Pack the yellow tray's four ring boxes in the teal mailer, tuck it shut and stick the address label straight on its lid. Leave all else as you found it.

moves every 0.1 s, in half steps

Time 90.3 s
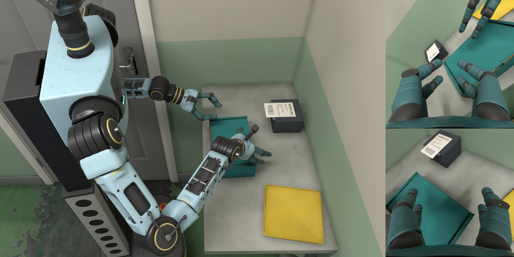C550 R539734418547568555565516425112t518434631i519566631m481566631r481434632e467696326 L511727457589544488461560430026t518521631i519479631m481479631r481521631e386706477

R467478378495514482500e435444399 L558496528547514503500
R467480378495514482500e435434405 L559496526547514503500
R468480381493514482500e434424412 L560496527547514503500
R468480390492514483500 L568502528547516503500
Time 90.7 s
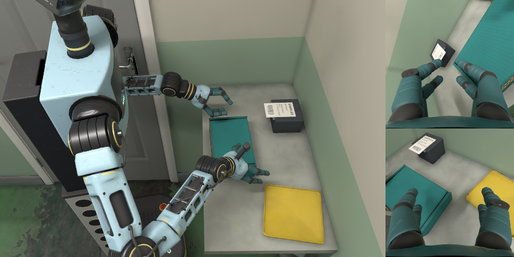C550 R534730397558565549559507420112t518434631i519566631m481566631r481434631e456686310 L521727461587548494455575452026t518521631i519479631m481479631r481521631e399711483

R472482405493512486500 L580508531546516505500
R479486429496508489500 L598520537543518506500
R487490455497506492500 L611528540542520510500
L622536541538522513500
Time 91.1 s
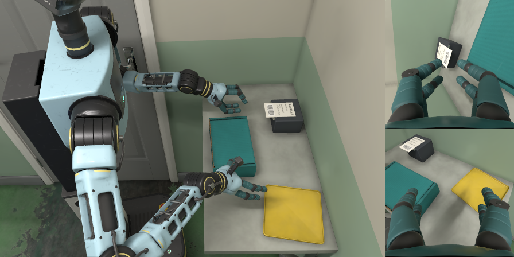C550 R531728383565562544555501417112t518434631i519566631m481566631r481434631e449675301 L536730467585552498449583477026t518521631i519479631m481479631r481521631e417712490

R497498492 L624538542534520513500
L604532537528518510500
L579524529521514507500
L545514518
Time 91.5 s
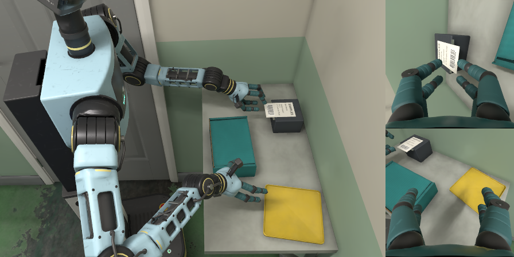C550 R531728382566562543554500416112t518434631i519566631m481566631r481434631e449674301 L555736473582558499442581498026t518521631i519479631m481479631r481521631e436709495

L520506509505504502500
hold
hold
hold
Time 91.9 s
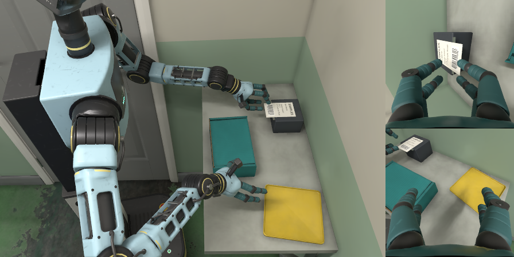C550 R531728382566562543554500416112t518434631i519566631m481566631r481434631e449674301 L558737474581559499441581501026t518521631i519479631m481479631r481521631e439708496

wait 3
L496498500
hold
L496500500
hold
hold
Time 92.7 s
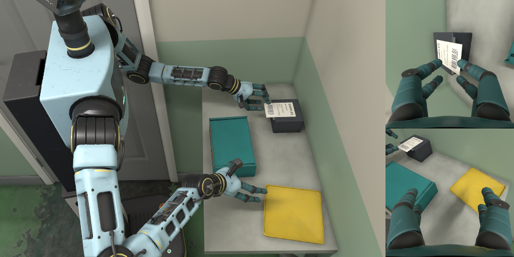C550 R531728382566562543554500416112t518434631i519566631m481566631r481434631e449674301 L557737474581559499441581501026t518521631i519479631m481479631r481521631e439708496

hold
L500514500
L502530501
L507544499
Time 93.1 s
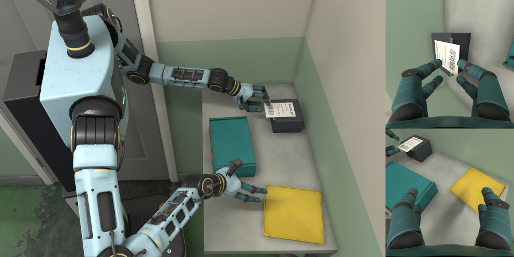C550 R531728382566562543554500416112t518434631i519566631m481566631r481434631e449674301 L558740474581559499441581501026t518521631i519479631m481479631r481521631e439708495

L512548497
L517536492
L520520489t500496500i500505500m500505500r500495500
L517508490
